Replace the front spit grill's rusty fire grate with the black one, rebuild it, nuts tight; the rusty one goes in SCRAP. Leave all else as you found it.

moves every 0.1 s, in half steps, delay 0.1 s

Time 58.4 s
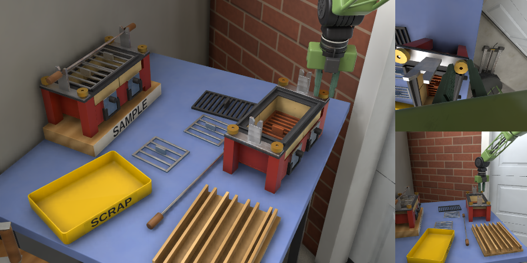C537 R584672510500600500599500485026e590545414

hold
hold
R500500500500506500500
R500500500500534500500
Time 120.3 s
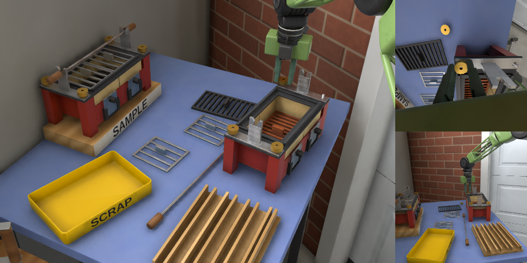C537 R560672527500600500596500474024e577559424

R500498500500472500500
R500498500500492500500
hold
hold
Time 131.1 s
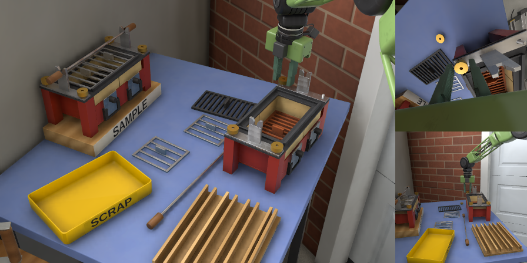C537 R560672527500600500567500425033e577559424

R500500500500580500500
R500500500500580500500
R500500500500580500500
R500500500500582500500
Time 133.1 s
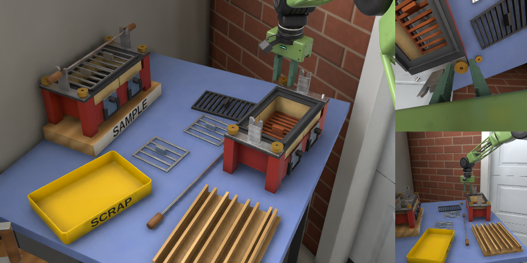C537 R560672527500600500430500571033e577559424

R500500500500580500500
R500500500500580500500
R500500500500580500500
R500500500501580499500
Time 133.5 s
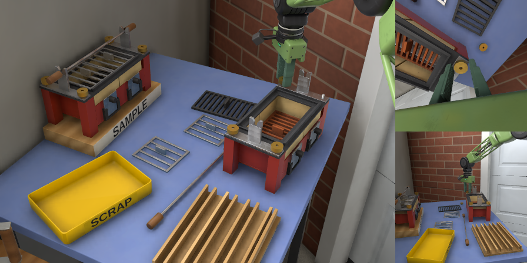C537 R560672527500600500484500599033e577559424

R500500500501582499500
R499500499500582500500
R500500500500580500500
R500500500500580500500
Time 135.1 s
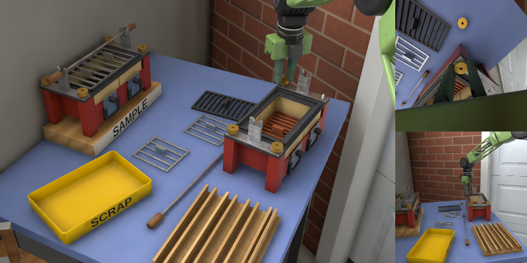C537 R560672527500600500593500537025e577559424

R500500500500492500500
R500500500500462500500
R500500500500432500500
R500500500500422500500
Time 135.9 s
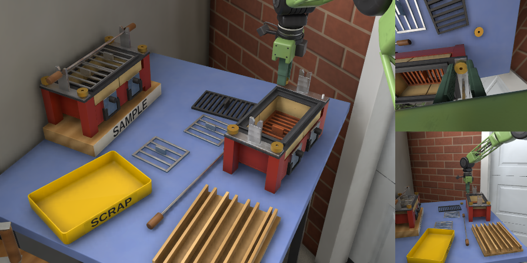C537 R560672527500600500544500590024e577559424

R500500500500418500500
R500500500500420500500
R500500500500420500500
R500500500500420500500
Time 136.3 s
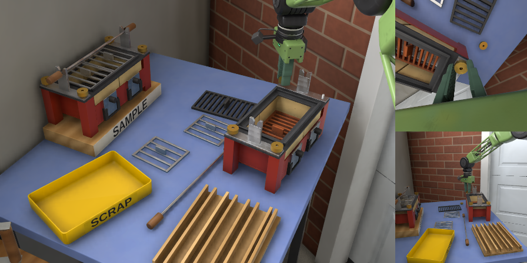C537 R560672527500600500476500597024e577559424

R500500500500420500500
R500500500500420500500
R500500500500420500500
R500500500500420500500
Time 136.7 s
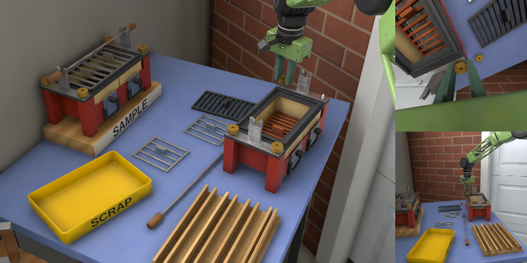C537 R560672527500600500425500566024e577559423

R500500500500418500500
R500500500500418500500
R500500500500420500500
R500500500499420499500
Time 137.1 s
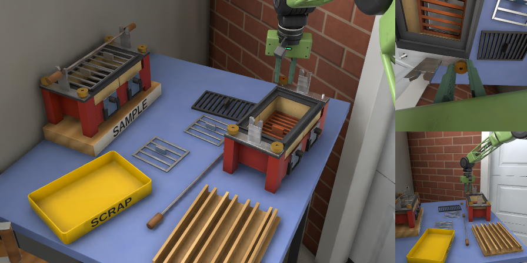C537 R560672527500600500401500517024e577559423

R500500500499420499500
R500500500500420500500
R500500500500420500500
R500500500500418500500
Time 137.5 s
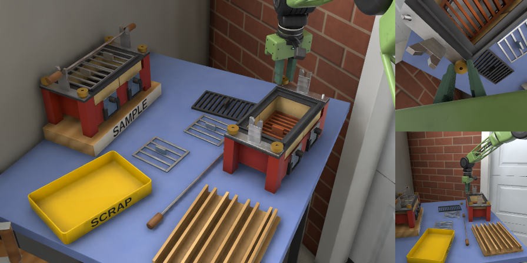C537 R560672527500600500413500450024e577559423

R500500500500418500500
R500500500500420500500
R500500500500420500500
R500500500500420500500
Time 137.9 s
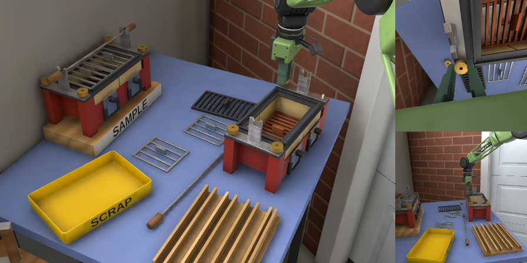C537 R560672527500600500459500409024e577559423

R500500500499420499500
R500500500499420499500
R500500500500420500500
R500500500500420500500
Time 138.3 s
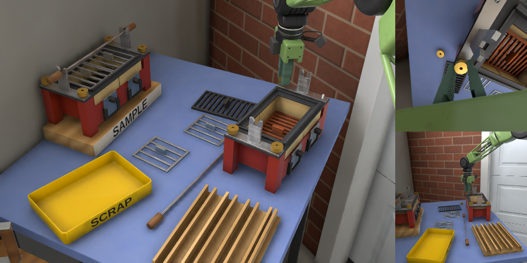C537 R560672527500600500519500402024e577559424

R500500500500418500500
R500500500500418500500
R500500500500420500500
R500500500500420500500
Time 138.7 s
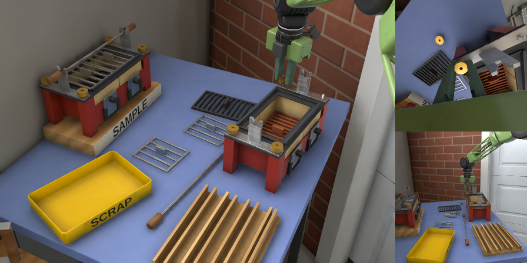C537 R560672527500600500573500431024e577559423

R500500500500420500500
R500500500500420500500
R500500500500432500500
R500500500499464499500
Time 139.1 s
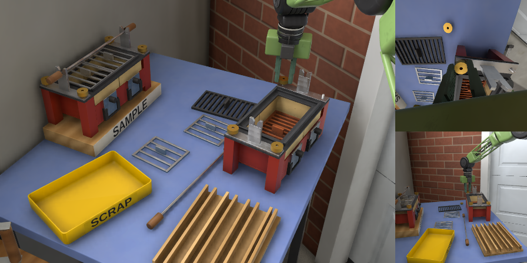C537 R560672527500600500599500484024e577559423

hold
R500500500500498500500
hold
hold
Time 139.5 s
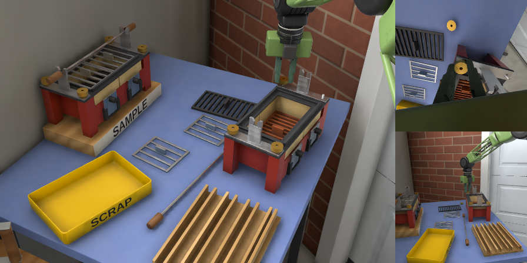C537 R560672527500600500600500495024e577559424

R500500500500502500510
R500500500500502500509
R500500500500500500500
hold
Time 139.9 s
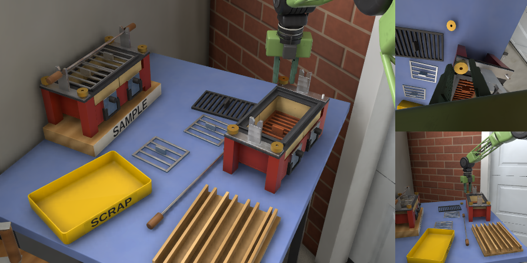C537 R560672527500600500600500494034e577559424

R500500500500512500500
R500500500500544500500
R500500500500570500500
R500500500500580500500
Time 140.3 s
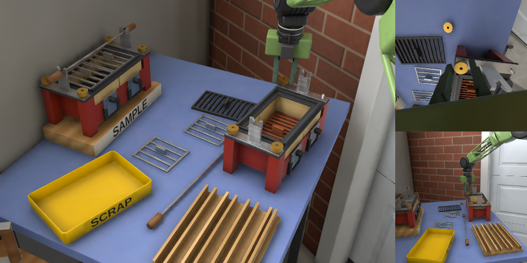C537 R560672527500600500596500472034e577559424

R500500500500582500500
R500500500500580500500
R500500500500580500500
R500500500500580500500
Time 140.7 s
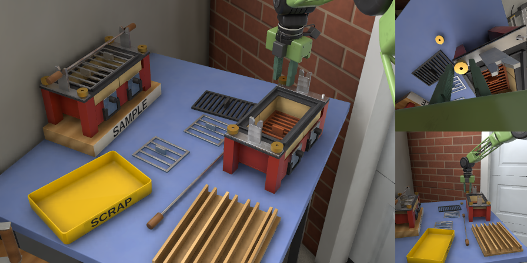C537 R560672527500600500568500427034e577559424

R500500500500580500500
R500500500500580500500
R500500500500582500500
R500500500500582500500
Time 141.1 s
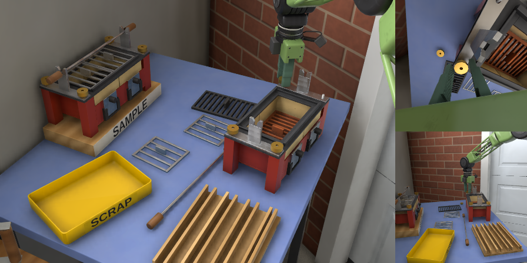C537 R560672527500600500505500400034e577559424

R500500500500580500500
R500500500500580500500
R500500500500580500500
R500500500500580500500
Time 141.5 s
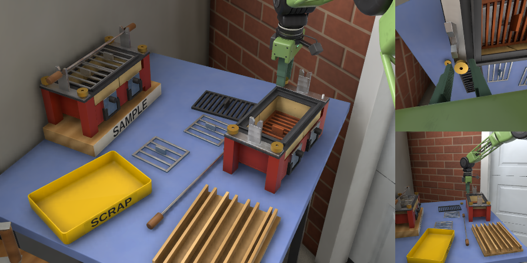C537 R560672527500600500446500416034e577559424

R500500500500580500500
R500500500500580500500
R500500500500580500500
R500500500500580500500
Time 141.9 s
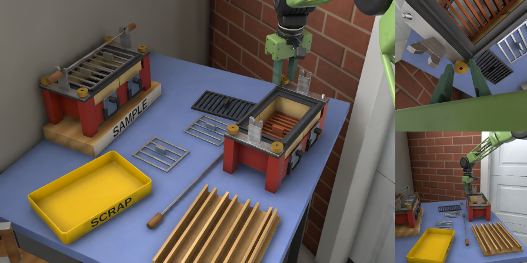C537 R560672527500600500407500463034e577559424

R500500500500580500500
R500500500500582500500
R500500500500582500500
R500500500500580500500
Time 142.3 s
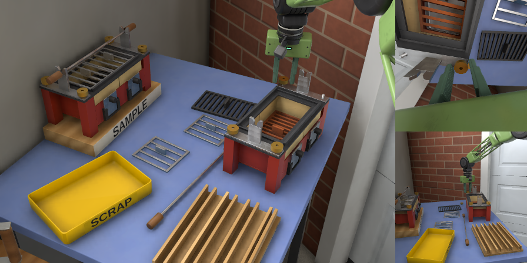C537 R560672527500600500403500524034e577559424

R500500500500580500500
R500500500500580500500
R500500500500580500500
R500500500500580500500
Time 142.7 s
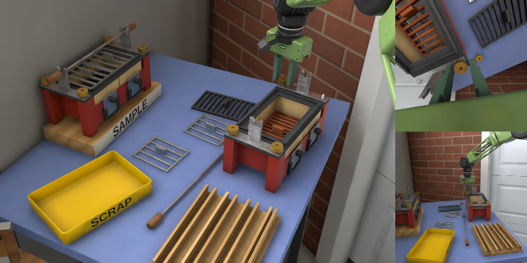C537 R560672527500600500434500575034e577559424

R500500500500580500500
R500500500500580500500
R500500500500580500500
R500500500500582500500
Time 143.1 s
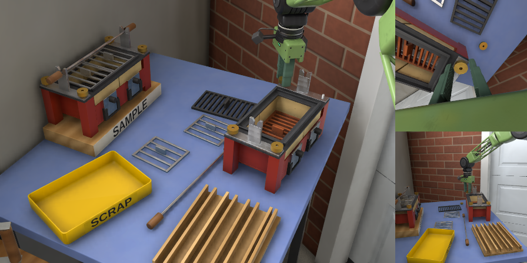C537 R560672527500600500490500600034e577559424

R500500500500582500500
R500500500500580500500
R500500500501580499500
R500500500501580499500
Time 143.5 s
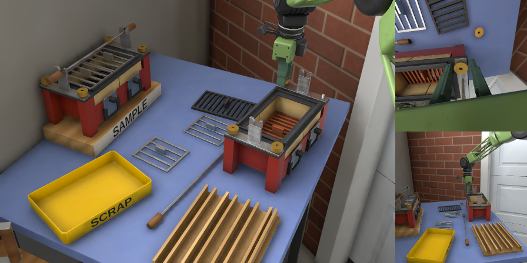C537 R560672527500600500543500590034e577559424

R500500500500580500500
R500500500500580500500
R500500500500562500500
R500500500500530500500
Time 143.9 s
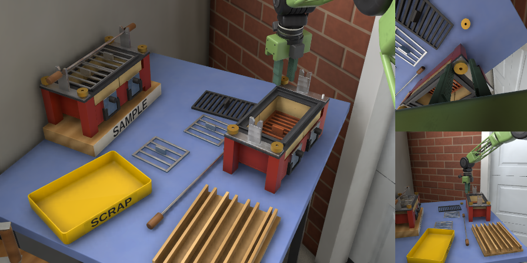C537 R560672527500600500587500549034e577559424

hold
hold
R500500500500498500466
hold
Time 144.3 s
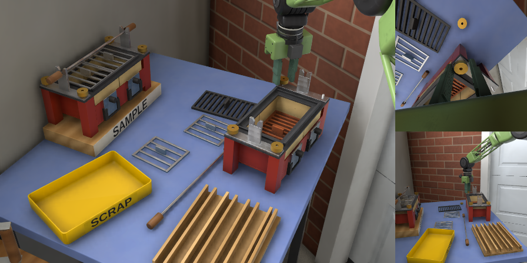C537 R560672527500600500593500537034e577559424

R500500500500500500500
hold
hold
hold
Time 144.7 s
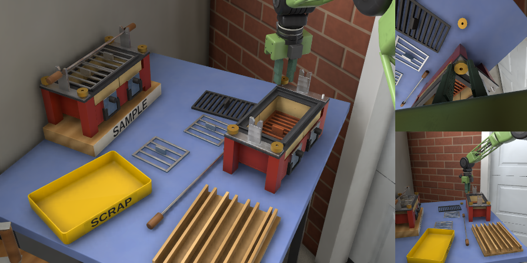C537 R560672527500600500593500537026e577559424

R500498500500482500500
R500498500500450500500
R500498500500428500500
R500496500500420500500
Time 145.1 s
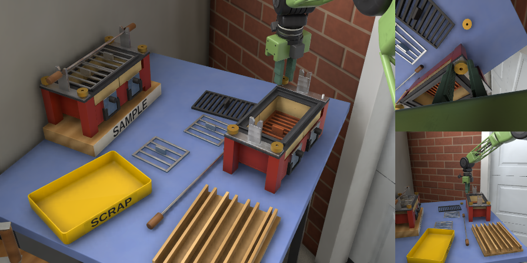C537 R560672527500600500581500559026e577559424

R501496499500420500500
R501498499500420500500
R500500500500420500500
R500498500500422500500
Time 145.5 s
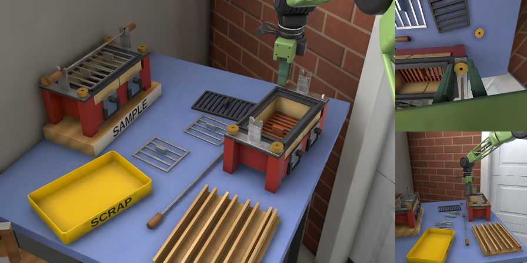C537 R560672527500600500532500595026e577559423

R500498500500422500500
R500498500500420500500
R500500500500420500500
R500500500500420500500
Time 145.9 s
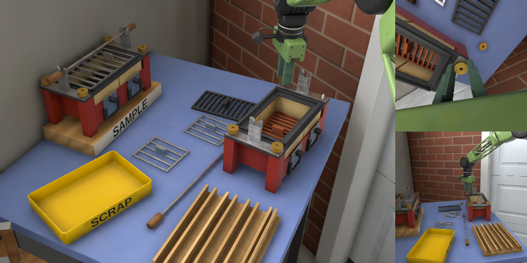C537 R560671527500600500472500596026e577559423

R500498500499420499500
R500498500499422499500
R500498500499422501500
R500498500499420501500
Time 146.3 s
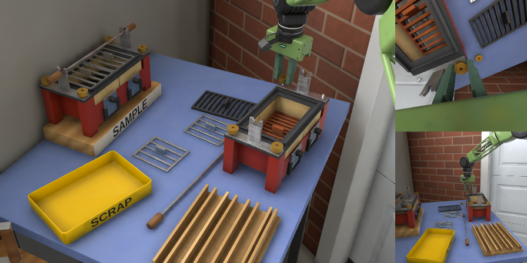C537 R560671527500600500422500563026e577559423

R500500500500420500500
R500500500500420500500
R500498500500420500500
R500498500500434500500
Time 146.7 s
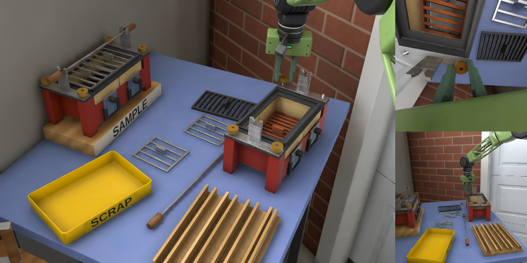C537 R560671527500600500400500506026e577559423

R500498500500466500500
R500500500500490500500
hold
hold
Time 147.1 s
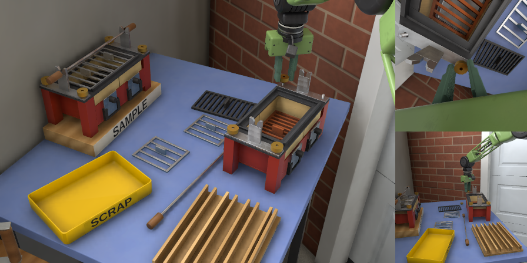C537 R560671527500600500401500483026e577559423

R500486500
R500470500500502500500
R500450500500508500500
R499442504500514500500
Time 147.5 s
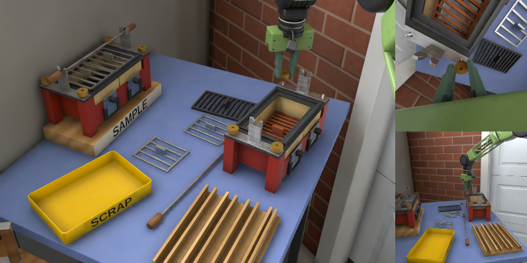C537 R560666527500600500401500484026e577557422

R492454517500526500500
R484484534500538500500
R476534552500542500500
R472570559500540500500
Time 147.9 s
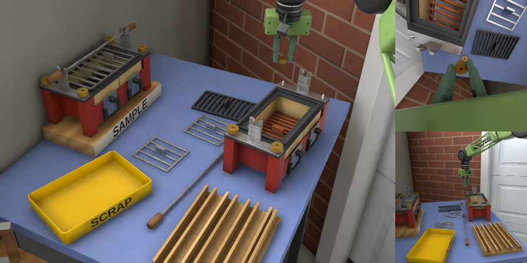C537 R558659532500600500400500507026e576558423

R472588562500540500500
R473588560501540501500
R472588559503540500500
R473588557501540499500
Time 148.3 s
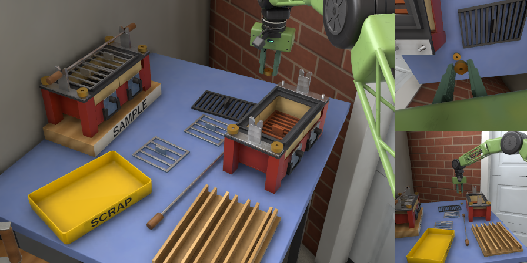C537 R553676544500600499406500534026e572579435

R476586552500538500500
R483578544501536501500
R488558527501526501500
R493536513501516499500
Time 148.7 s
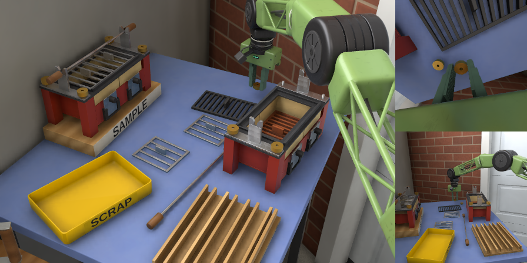C537 R547696556500600499421500562026e568602445

R497516506
hold
hold
hold
